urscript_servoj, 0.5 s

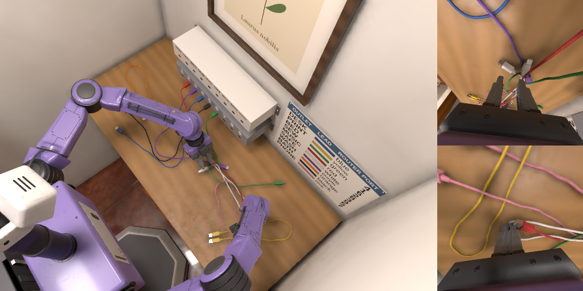R joints 126 15 19 94 -31 -41 33, 551 -204 16, 10 2 -99, -18 98 0, 4. L joints 97 36 72 92 -49 -67 -24, 534 62 68, -1 -42 -91, 100 1 -1, 30. Torso joints 721. Base. Camera 290 -302 1220, 26 31 -91, 78 -63 1
servoj([2.2040, 0.2574, 0.3278, 1.6437, -0.5385, -0.7166, 0.5764]) # right
rq_move(245) # right
servoj([1.6878, 0.6329, 1.2575, 1.6002, -0.8577, -1.1639, -0.4245]) # left
rq_move(173) # left
set_torso([0.721])
set_base([0.000, 0.000, 0.0000])

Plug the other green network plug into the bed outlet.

servoj([2.2033, 0.2585, 0.3274, 1.6428, -0.5389, -0.7173, 0.5749]) # right
rq_move(255) # right
servoj([1.6499, 0.5674, 1.2684, 1.5377, -0.8454, -1.1674, -0.4949]) # left
rq_move(192) # left
